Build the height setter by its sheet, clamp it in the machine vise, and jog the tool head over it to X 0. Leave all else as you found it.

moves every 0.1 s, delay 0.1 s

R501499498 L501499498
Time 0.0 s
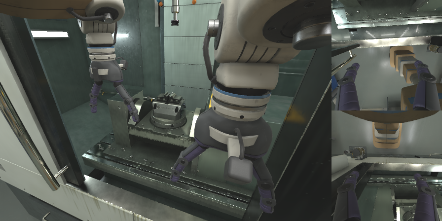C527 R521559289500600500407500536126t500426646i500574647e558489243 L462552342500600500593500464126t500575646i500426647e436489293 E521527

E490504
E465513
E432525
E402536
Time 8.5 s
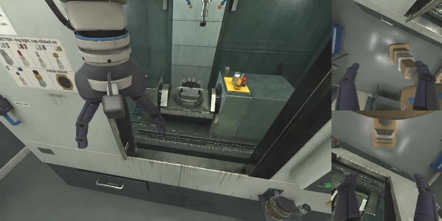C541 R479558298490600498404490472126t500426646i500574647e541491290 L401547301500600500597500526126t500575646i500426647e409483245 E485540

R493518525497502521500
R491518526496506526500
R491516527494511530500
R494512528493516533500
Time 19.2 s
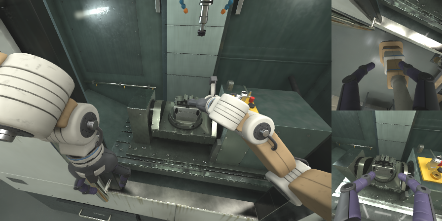C541 R536586362500550586600500500053t500465646i500534647e584599291 L462601289500600500597500526055t500536646i500464646e417504270 E485540

R501498498t500502500i500499500
R512499502499501500500t500506500i500495500
R526500506498503500500
R540502510497504500500t500506500i500495500
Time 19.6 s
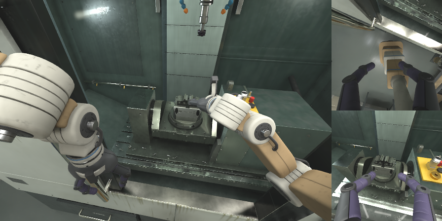C541 R539586363500551586600500499047t500468646i500532647e584600289 L462601289500600500597500526055t500536646i500464646e417504270 E485540

R550502513497505500500t500504500i500495500
R555502514496506500500t500505499i500494499
R554501514496507500500t500514496i500480494
R555501514496507500500t500505499i500494499
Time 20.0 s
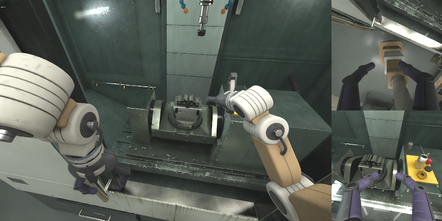C541 R559588369505556583600501493035t500474646i500526646e579606282 L462601289500600500597500526055t500536646i500464646e417504270 E485540

R555501514496506499500t500497501i500502501
R555502515496504499500i500509503
R555504518496500499500
R549507520496493499500
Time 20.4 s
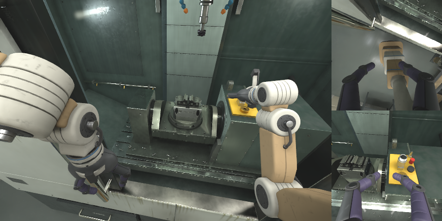C541 R582590376510561578599500487032t500475646i500524646e569604287 L462601289500600500597500526055t500536646i500464646e417504270 E485540

R543510522496487499500
R537511523496483499500
R536511523496481498500
R536511523496481498500
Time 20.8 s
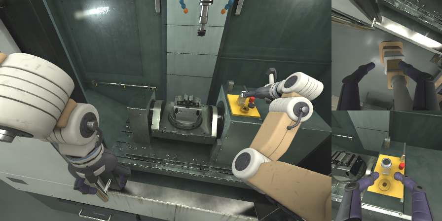C541 R600596385494566575600500508035t500474646i500525647e563590302 L462601289500600500597500526055t500536646i500464646e417504270 E485540

R535509522496482499500
R528506517497485499500
R519503511498489499500
R508499505499495499500
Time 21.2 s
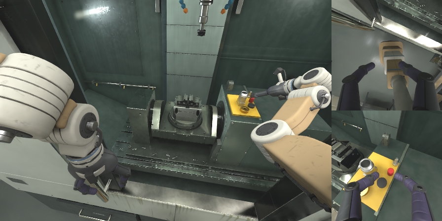C541 R612601394478570568595500531035t500474646i500525647e578578309 L462601289500600500597500526055t500536646i500464646e416504270 E485540

hold
R499496498500500500500
hold
R500498498
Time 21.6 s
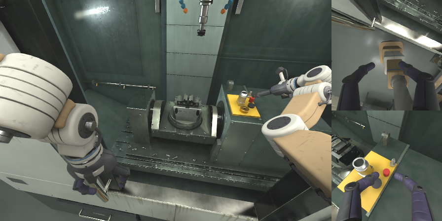C541 R613601395476571566594500534035t500474646i500525647e581576310 L462601289500600500597500526055t500536646i500464646e416504270 E485540

R499500499
R498505502
R496510506
R495514508
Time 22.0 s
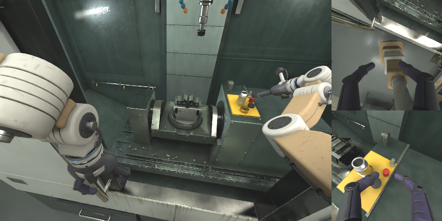C541 R613603396476571566594501534035t500474646i500525647e581576309 L462601289500600500597500526055t500536646i500464646e416504270 E485540

R495514507
R496511505
R497508504
hold
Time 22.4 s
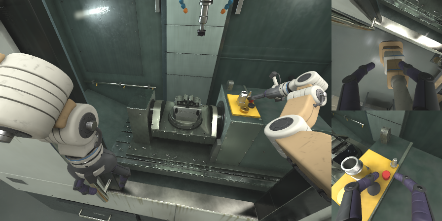C541 R612609400476571566594501534035t500474646i500525647e582577309 L462601289500600500597500526055t500536646i500464646e416504270 E485540

R498500499
hold
hold
hold
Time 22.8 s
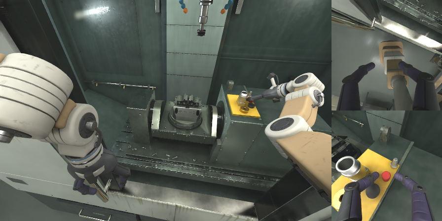C541 R611610400476571566594500534035t500474646i500525647e582577309 L462601289500600500597500526055t500536646i500464646e416504270 E485540

hold
R499497497
R498496497
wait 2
R499498498
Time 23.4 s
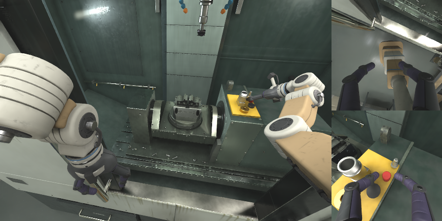C541 R611610400476571566594500534035t500474646i500525647e582577309 L462601289500600500597500526055t500536646i500464646e416504270 E485540

hold
Rt500505500i500495500
hold
Rt500505500i500495500
Rt500505500i500495500
Rt500505500i500495500
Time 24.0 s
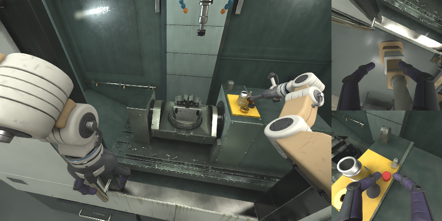C541 R611610400476571566594500534024t500480646i500520647e582577309 L462601289500600500597500526055t500536646i500464646e416504270 E485540

Rt500505500i500495500
Rt500505500i500495500
Rt500503499i500495499
Rt500509496i500486494
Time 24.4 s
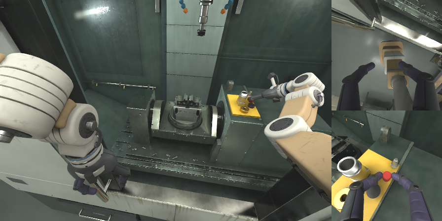C541 R611609400476571566594500534017t500484647i500517647e582577309 L462601289500600500597500526055t500536646i500464646e416504270 E485540

Rt500515493i500478490
R499492498t500516492i500476488
R499480498t500516493i500476489
R496468496
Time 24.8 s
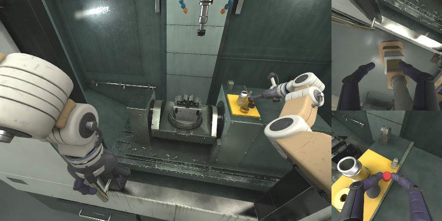C541 R611607400476571566594500534014t500485645i500516646e582576309 L462601289500600500597500526055t500536646i500464646e416504270 E485540

R490459492500501500500
R482460485500503500500
R473466479500505500500
R470477478500505500500
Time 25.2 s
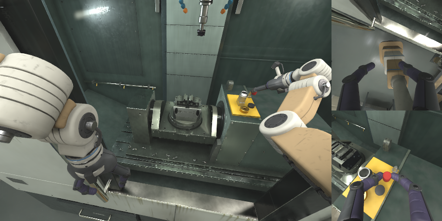C541 R605592395479571568596500530014t500485646i500516646e573577310 L462601289500600500597500526055t500536646i500464646e416504270 E485540

R474488481500504500500
R483495487
R492499493500501501500
hold
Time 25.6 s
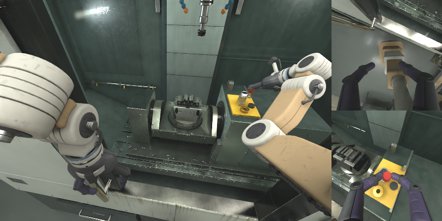C541 R599589390482570569597500526014t500485646i500516646e567581309 L462601289500600500597500526055t500536646i500464646e417504270 E485540

hold
hold
R494498505
R491499512
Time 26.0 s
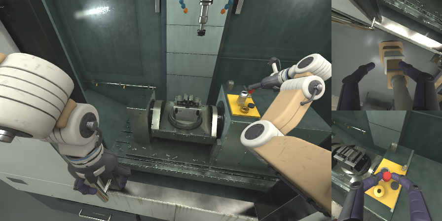C541 R598589391481570569597500526014t500485646i500516646e567581309 L462601289500600500597500526055t500536646i500464646e416504270 E485540

R491500512
R494501508
R496502503
R498502500
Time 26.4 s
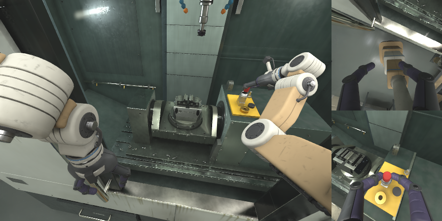C541 R595590395482571568597500526014t500485646i500516646e567580309 L462601289500600500597500526055t500536646i500464646e417504270 E485540

R499504498
R499505497
R499508498
R499509498
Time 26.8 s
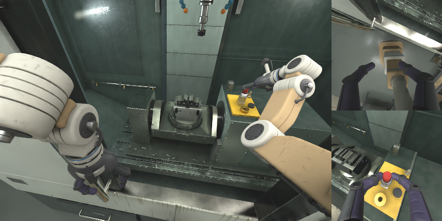C541 R595593395482570569597500526014t500485646i500516646e567582308 L462601289500600500597500526055t500536646i500464646e417504270 E485540

R499506498
R499501498
hold
hold
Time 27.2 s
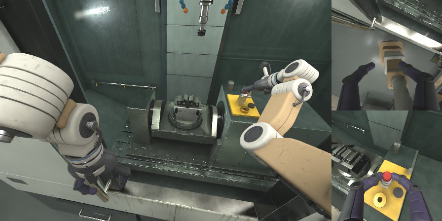C541 R595596395482570569597500526014t500485646i500516646e566583308 L462601289500600500597500526055t500536646i500464646e417504270 E485540

Rt500512495i500481492
Rt500504499i500493498
Rt500499500i500501500
Rt500497500i500503500
Rt500495500i500505500
Rt500492500i500507500
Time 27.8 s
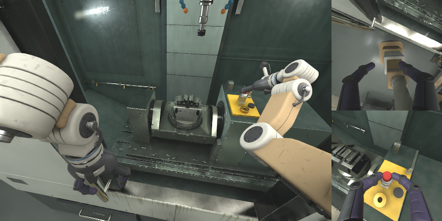C541 R595596395482570569597500526020t500482646i500518647e566583308 L462601289500600500597500526055t500536646i500464646e417504270 E485540

Rt500494500i500505500
hold
hold
R503495500499504499500
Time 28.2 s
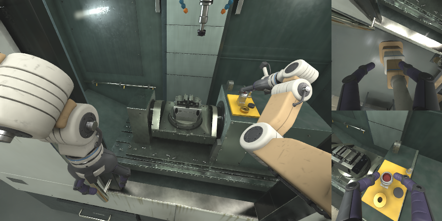C541 R595596395482570569597500526031t500476646i500524647e566583308 L462601289500600500597500526055t500536646i500464646e417504270 E485540

R507493503498508499500
R512494507498513500500
R516496509498516500500
R517497510497518500500
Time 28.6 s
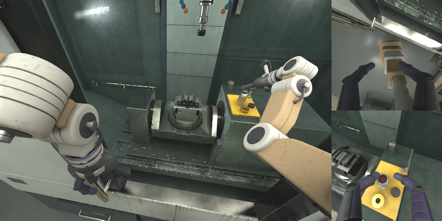C541 R599594398491572568599501513032t500476646i500524647e572583307 L462601289500600500597500526055t500536646i500464646e417504270 E485540

R517498510497519500500
R517503510498519500500e522493501
R517508509498518500500
R514511507498514500500
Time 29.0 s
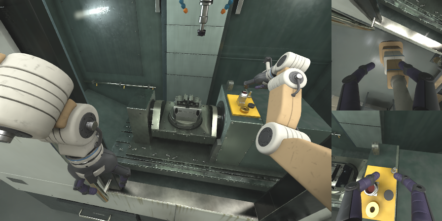C541 R607596403509576565599500486032t500476646i500524647e580580307 L462601289500600500597500526055t500536646i500464646e417504270 E485540

R510510504499510500500
R504505501500505500500
hold
hold
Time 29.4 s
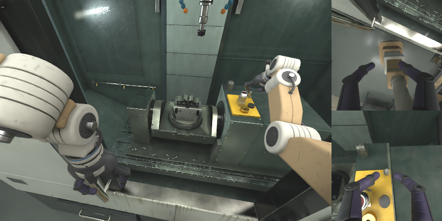C541 R611600405516577562597500474032t500476646i500524647e582579308 L462601289500600500597500526055t500536646i500464646e416504270 E485540

R499504502i500499500
R500511506t500506499i500491498
R501515508t500501500i500499500
R502515508t500508498i500489497
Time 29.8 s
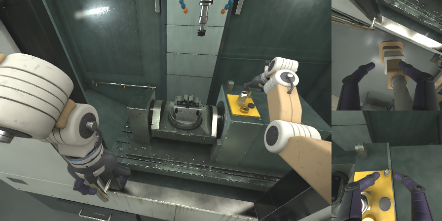C541 R612603407516577562597500474026t500478646i500520646e582578309 L462601289500600500597500526055t500536646i500464646e417504270 E485540

R501511506t500499501i500503501
R500508503
R499503500
Rt500498500
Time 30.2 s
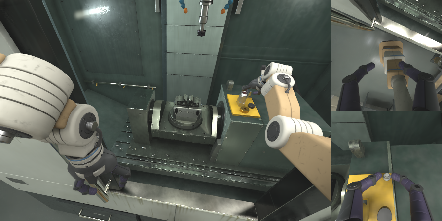C541 R612608410516577562597500474025t500479646i500520646e582576309 L462601289500600500597500526055t500536646i500464646e416504270 E485540

hold
hold
Rt500505500i500495500
Rt500505500
Rt500505500i500495500
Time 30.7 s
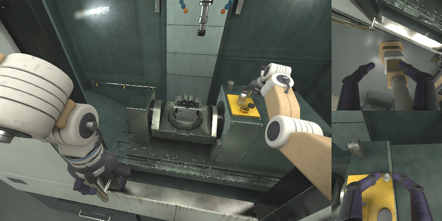C541 R612608410516577562597500474020t500482646i500518647e582576310 L462601289500600500597500526055t500536646i500464646e416504270 E485540

Rt500505500i500495500
Rt500505500i500495500
Rt500505500i500495500
Rt500505500i500495500
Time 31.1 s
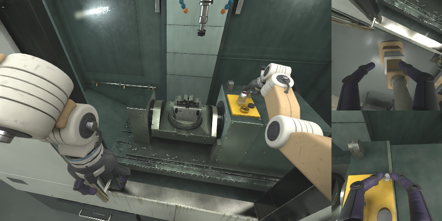C541 R612608410516577562597500474011t500487646i500514647e582576310 L462601289500600500597500526055t500536646i500464646e416504270 E485540

Rt500503500i500499500
Rt500505498i500490496
Rt500511494i500481491
R499496498t500515492i500475487
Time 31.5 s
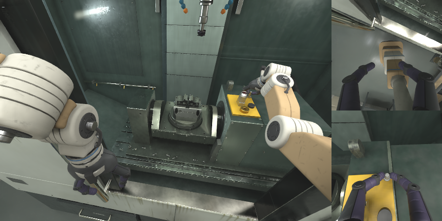C541 R612608410516577562597500474008t500488646i500513647e582576310 L462601289500600500597500526055t500536646i500464646e416504270 E485540

R499486498
R499475496t500515493i500476488
R494465490
R487461483
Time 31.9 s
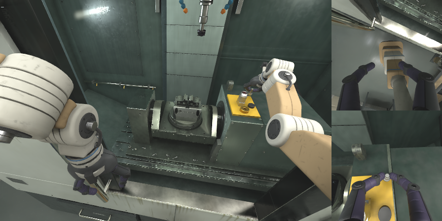C541 R612600409516576562597500474007t500489645i500512646e582575310 L462601289500600500597500526055t500536646i500464646e416504270 E485540

R479464475
R473472469
R470482465
R470490464
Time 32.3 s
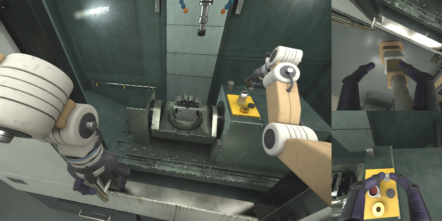C541 R602589398516576563597500474007t500489645i500512646e580582306 L462601289500600500597500526055t500536646i500464646e417504270 E485540

R475495470
R482498477
R490498487
hold
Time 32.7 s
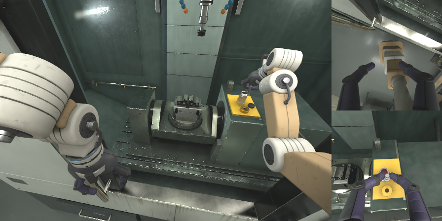C541 R595588389516576563597500474007t500489645i500512646e581588302 L462601289500600500597500526055t500536646i500464646e417504270 E485540

hold
hold
R499499507
R499499514
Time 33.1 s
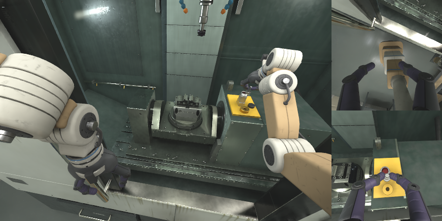C541 R595588392516577562597501474007t500489645i500512646e581587303 L462601289500600500597500526055t500536646i500464646e417504270 E485540

R499500515
R499501509
R499502503
R499503500
